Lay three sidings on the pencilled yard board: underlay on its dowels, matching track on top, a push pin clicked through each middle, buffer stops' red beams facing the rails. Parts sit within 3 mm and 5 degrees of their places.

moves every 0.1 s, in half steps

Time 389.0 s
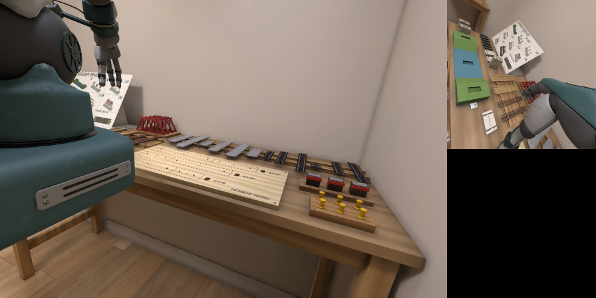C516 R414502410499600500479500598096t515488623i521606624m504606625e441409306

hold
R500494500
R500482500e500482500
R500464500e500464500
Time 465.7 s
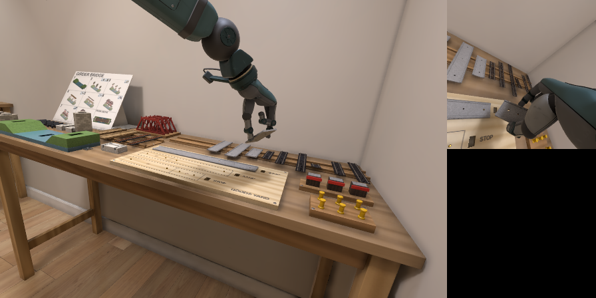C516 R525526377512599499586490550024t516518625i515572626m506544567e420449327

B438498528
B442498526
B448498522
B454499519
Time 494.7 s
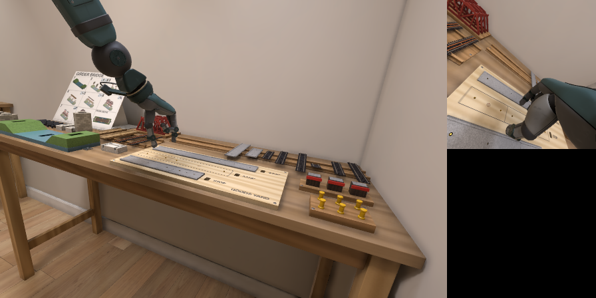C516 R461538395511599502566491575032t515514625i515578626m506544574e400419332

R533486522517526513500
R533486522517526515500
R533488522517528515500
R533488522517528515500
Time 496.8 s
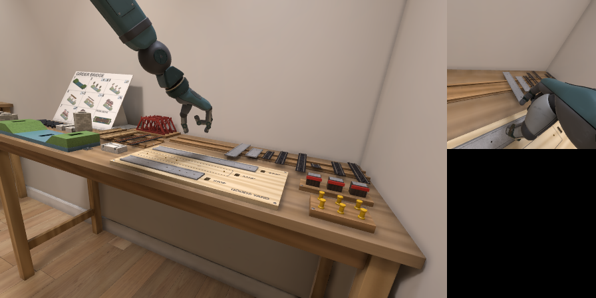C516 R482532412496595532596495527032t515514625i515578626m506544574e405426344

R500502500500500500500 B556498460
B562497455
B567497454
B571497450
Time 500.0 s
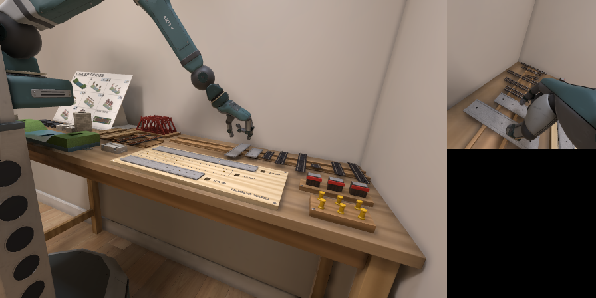C516 R518539432516592537593499463032t515514625i515578626m506544574e422428414

R494512492
R498506497503502500500
hold
R500500500500500500500
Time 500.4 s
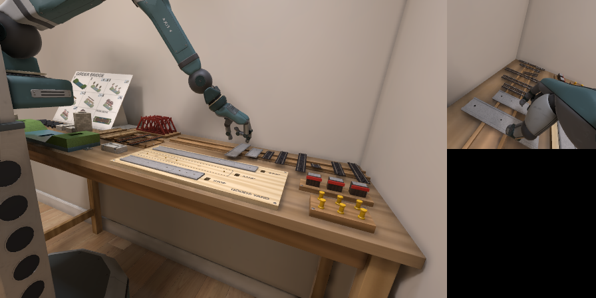C516 R517541431517591538592500460032t515514625i515578626m506544574e423428414

hold
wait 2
R504516518503500498500
R506530534506498495500
R505534536
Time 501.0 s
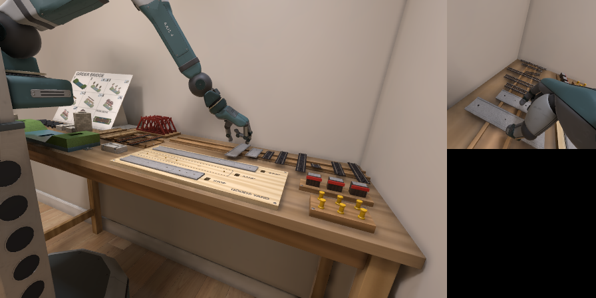C516 R517544434518590540592499461032t515514625i515578626m506544574e424431415

R505526526504498495500
R502526519
R500530513
R502526506502500499500
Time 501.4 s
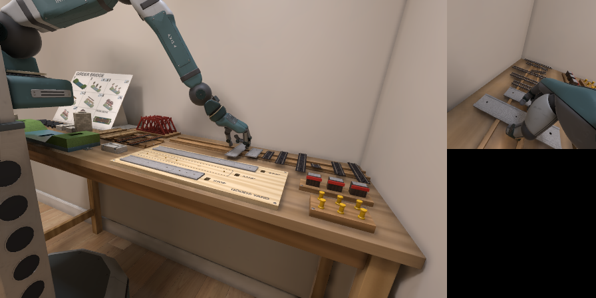C516 R518550439519589542592498461032t515514625i515578626m506544574e427436418

R501518502
R500512500
R500508500
R500504500
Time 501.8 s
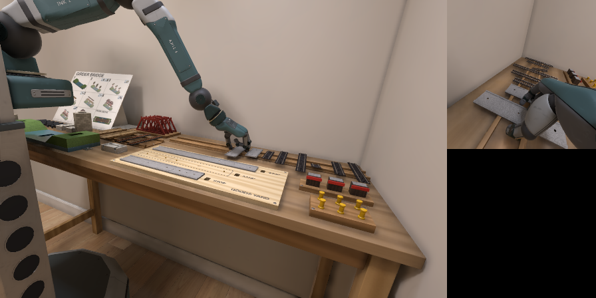C516 R519552439520589542592498461032t515514625i515578626m506544574e428438418

hold
R499502498t500505500i500494500
Rt500505500
Rt500505500
Rt500505500i501494500
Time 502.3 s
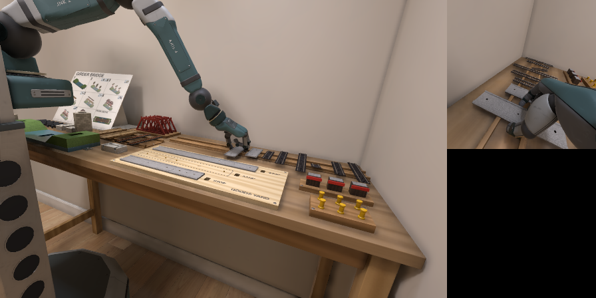C516 R518553439520589542592498461026t516517625i515573626m506544574e428438418

Ri500494500
Rt499501500i500498500
Rt500505499i501496499m500500499
Rt500507499i501494499m500500497
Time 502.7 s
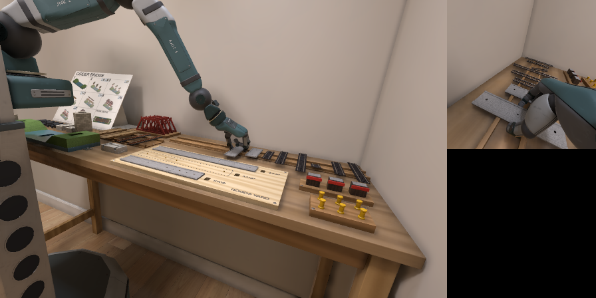C516 R518553439520589542592498461025t516518625i515571626m506544574e428438418

Rt500509499i501493499
Rt500508499m500500497
Rm500500497
Rm500500497
hold
R500500500m500500497
R500488500
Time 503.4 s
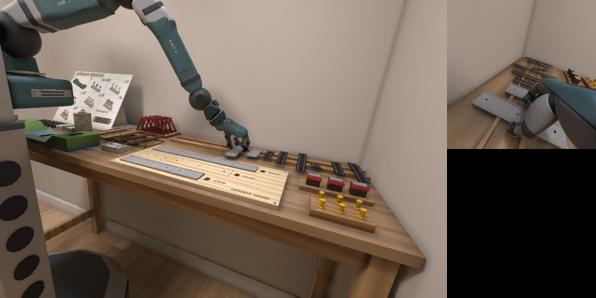C516 R518553439520589542592498461024t516518625i515571626m507544568e428438418

R500472500t500506499i500494499
R501450502497496500500t500505499i500495499
R502436503492492499500m500500501
R503438508484484499500
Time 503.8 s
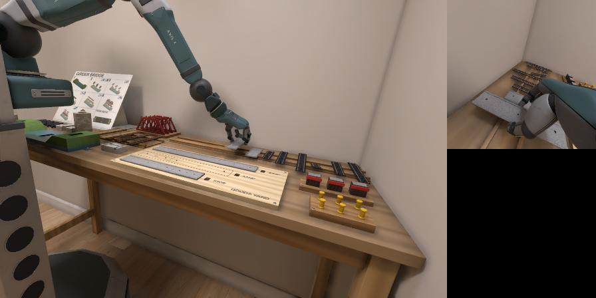C516 R519544439519590540593496464024t516518624i515571626m507544566e424432417

R505448509477476500500
R505458514473472498500
R505462514473470498500
R505464514475470497500
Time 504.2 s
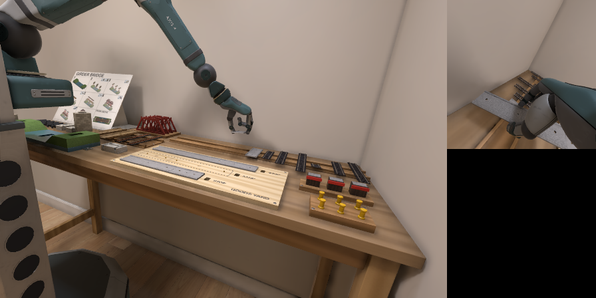C516 R519535441514595527598491483024t516518624i515571626m507544567e421427418

R505464514475470497500
R504468515475470497500
R504466515475470497500
R503466513475470497500
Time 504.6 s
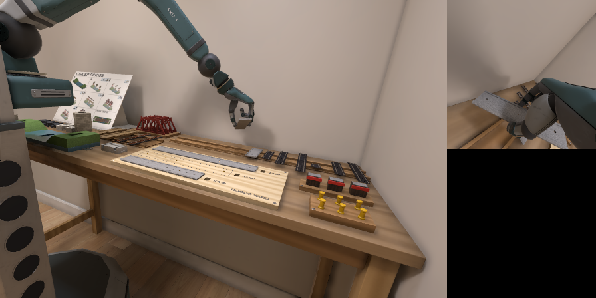C516 R520528443512599511599487506024t516518624i515571626m507544567e419424419

R503466513475470497500
R503468513475470497500
R503468513475470497500
R503468513475470497500
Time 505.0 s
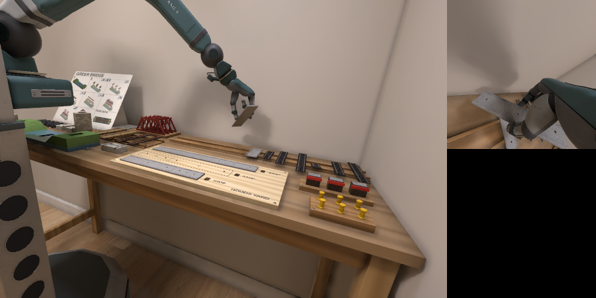C516 R521521445513599495595488529024t516518624i515571626m507544567e417422420

R503468513478472497500
R503472510480476498500
R502480509486482498500
R499490506492490499500
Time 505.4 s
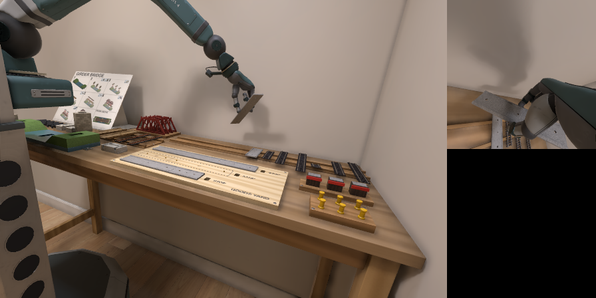C516 R522515446517597484588492547024t516518624i515571626m507544567e415420421

R500496503
hold
hold
hold
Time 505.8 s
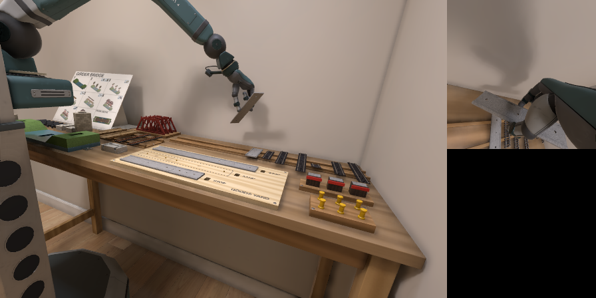C516 R522515447518597483587493548024t516518624i515571626m507544567e415420422

B496500502
B489500506
B480500511
B472500515
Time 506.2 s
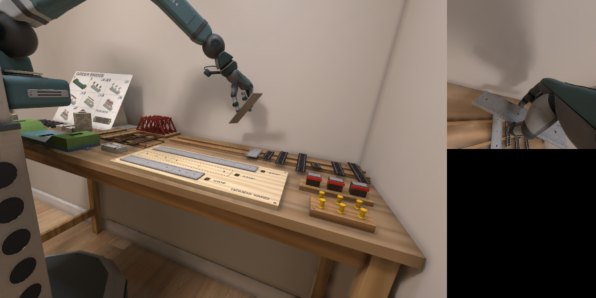C516 R520515446518597483586493550024t516518624i515571626m507544567e414420419

B464499518
B457499522
B450499525
R500500500 B445499528
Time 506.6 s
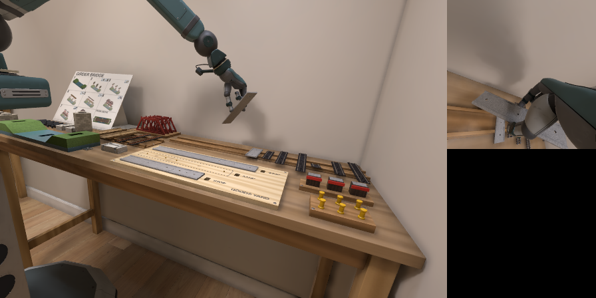C516 R513515440519597484583493555024t516518624i515571626m507544567e409420406

R498500501 B439498533
B435498536
B431498537
B428498538
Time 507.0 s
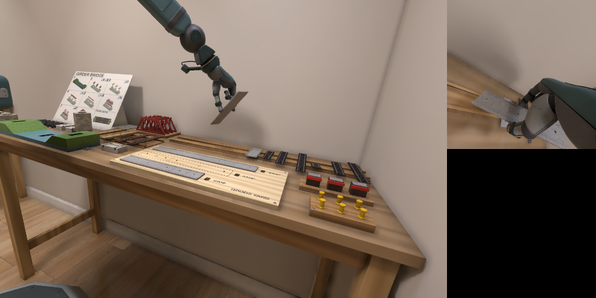C516 R503515429520597486577493563024t516518624i515571626m507544567e403420386

B426497541
B425497541
B426497540
B426497538
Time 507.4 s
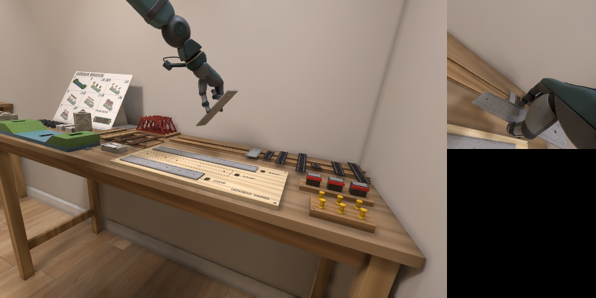C516 R493515417522597489569493572024t516518624i515571626m507544567e398420361

B428497538
B431497536
B435498534
B439498532
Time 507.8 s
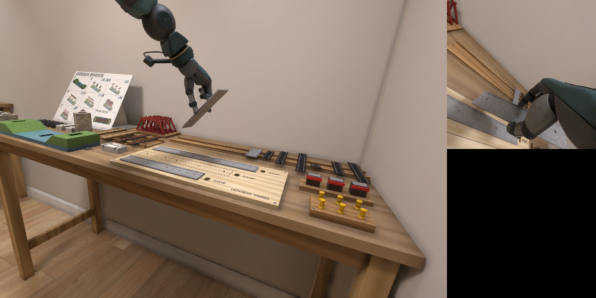C516 R485515404523597491561493579024t516518624i515571626m507544567e397420339

B445498529
B451498527
B458499521
B465499517
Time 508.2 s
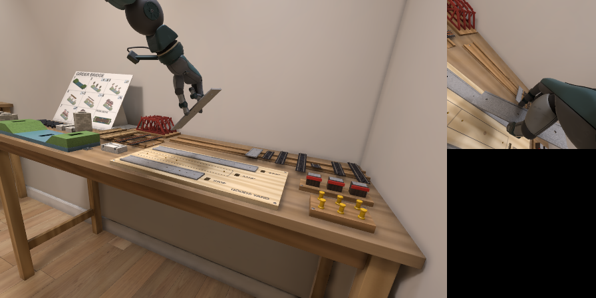C516 R480515394523597493555493583024t516518624i515571626m507544567e397420322

R502500500 B473499514
B481499510
B490499505
hold
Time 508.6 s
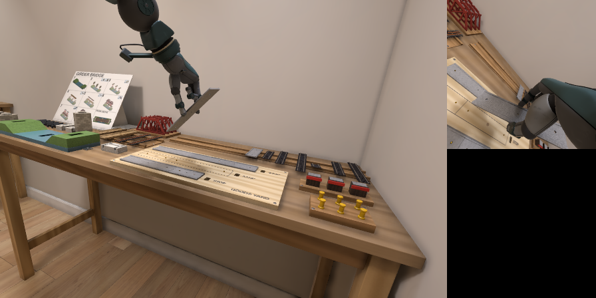C516 R479515389524597494552493585024t516518624i515571626m507544567e398420315

hold
hold
hold
hold
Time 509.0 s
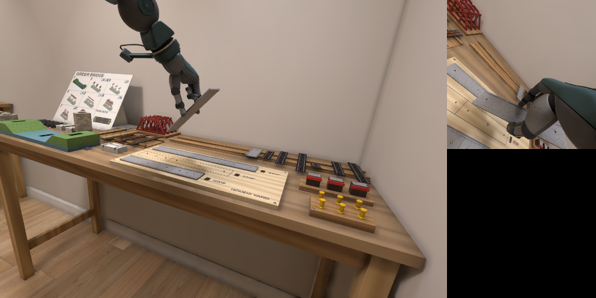C516 R479515389524597494552493585024t516518624i515571626m507544567e398420315

hold
hold
hold
hold
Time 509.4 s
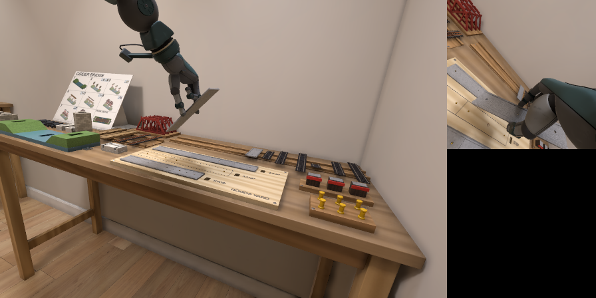C516 R479515389524597494552493585024t516518624i515571626m507544567e398420315

R496512503495494497500 B500500500
R493524505491486493500
R491532507489482492500
R493532507491482491500
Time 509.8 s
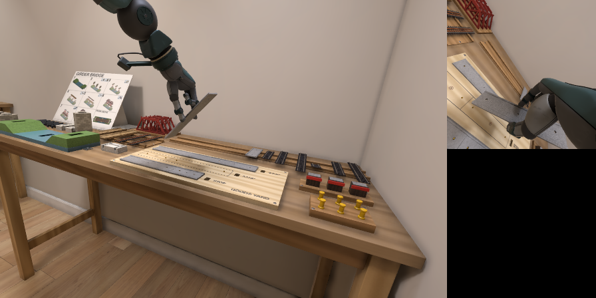C516 R477520391529595491544496590024t516518624i515571626m507544567e399422316

R495528507493486491500
R495522505493488493500
R496512503
hold
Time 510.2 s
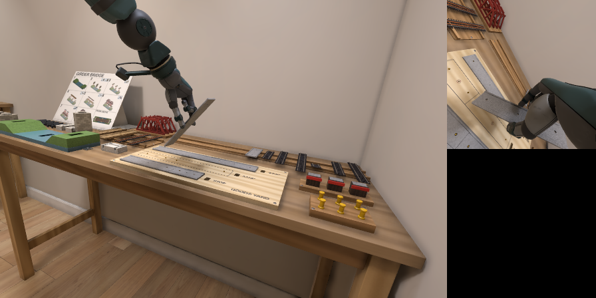C516 R477524391533594489537498593024t516518624i515571626m507544567e399424318

hold
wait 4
R503522506
R506546511498498500500
R511558508
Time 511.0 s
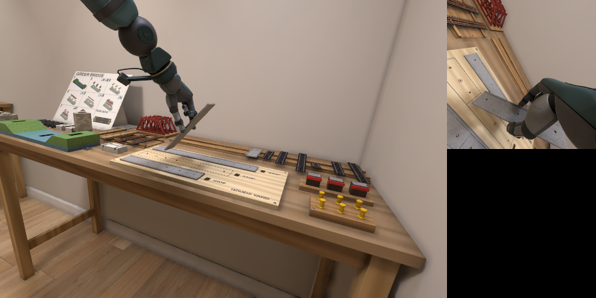C516 R477528392533594489537498593024t516518624i515571626m507544567e401427320

R516556502498498498500
R523552493499498496500
R527550488499498494500
R527546488499500494500
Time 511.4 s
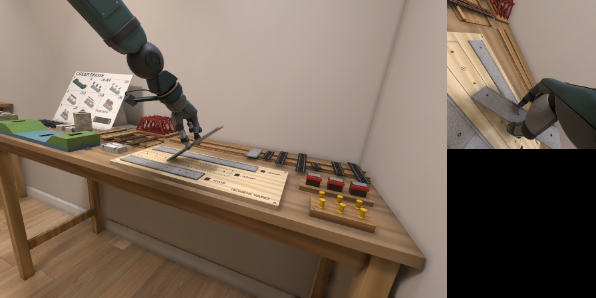C516 R482539391535593488536499593024t516518624i515571626m507544567e406435322

R521542491499500496500
R513532494
R508524497
R504516497500500498500
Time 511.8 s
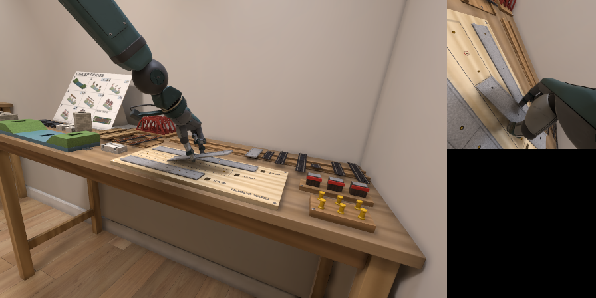C516 R485546390537592487536499593024t516518624i515571626m507544567e408440323

R502512498
hold
hold
hold
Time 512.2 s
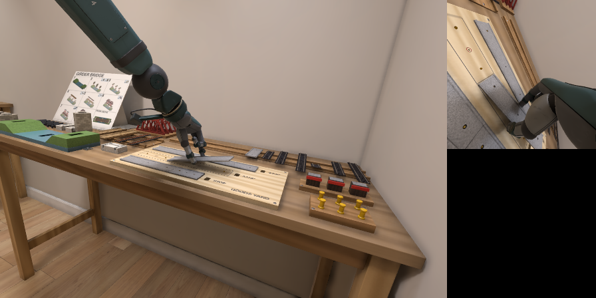C516 R485548390537592487536498593024t516518624i515571626m507544567e409441323

hold
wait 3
R500504500
R500510498500502502500
R500512498
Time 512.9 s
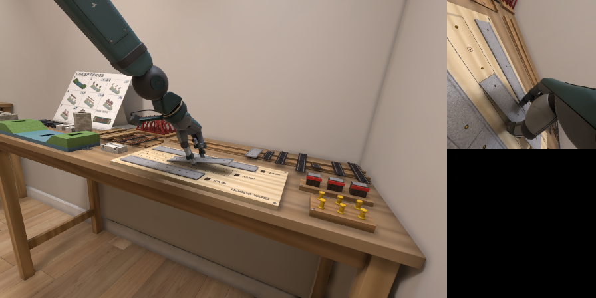C516 R485549390537592487536499593024t516518624i515571626m507544567e409442324

R500510498
R500508500
R500506500
hold
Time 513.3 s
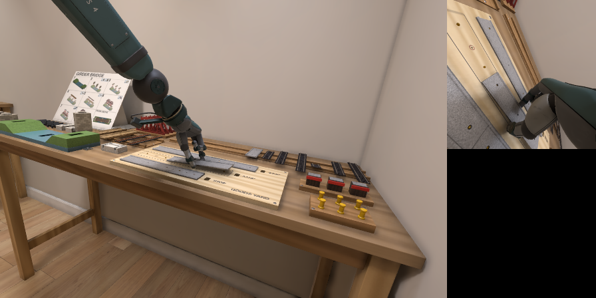C516 R485551390536592487536499593024t516518624i515571626m507544567e409443324

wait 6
Rt500503500i500497500
Rt499500500i500499500
Rt500498500i500502500
Rt500496500i500504500
Rt500494500i500508500m500500502
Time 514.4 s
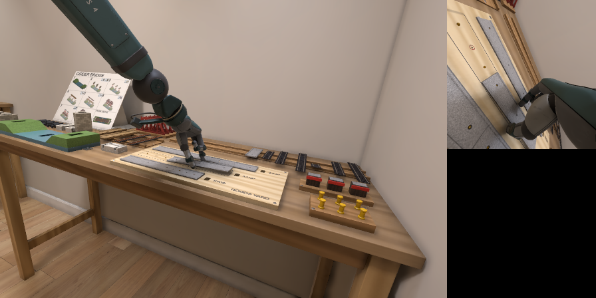C516 R485551390536592487536499593028t515516624i515574626m507544567e409443324

Rt500496500m500500504
Rt499500500i500504500m500500505
Rt500502500m500500504
Ri500499499m500500503
hold
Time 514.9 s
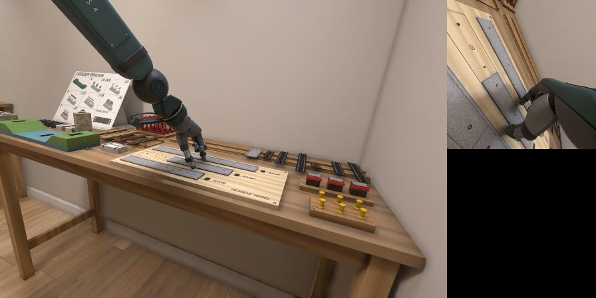C516 R485551390537592487536499593031t515515624i515579625m507544573e409443324

hold
R500488500m500500501
R500472500502502500500
R499460496505508503500
R499458494509514507500
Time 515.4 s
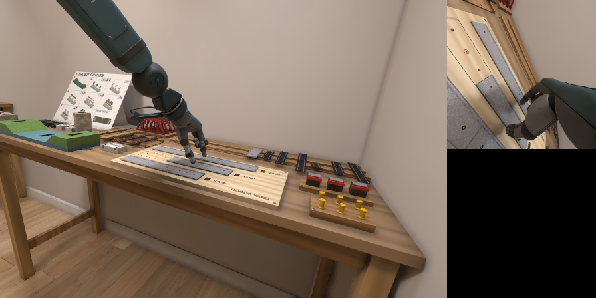C516 R485546389536593488538497592031t515515624i515579625m507544574e408440323

R501466492514522512500
R501476492516526516500
R501484490519528517500
R500486488519530517500
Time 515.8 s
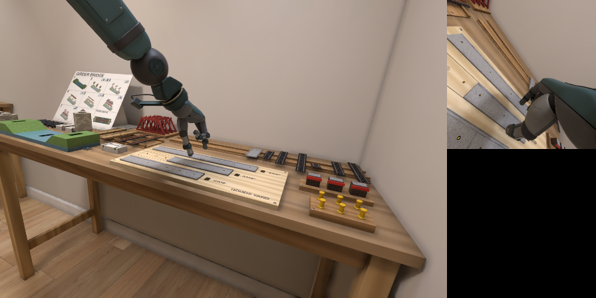C516 R485540388524597493554492584031t515515624i515579625m507544574e408435320

R500486488520530515500
R500486488520530515500
R499486490518530516500
R500486488519528517500
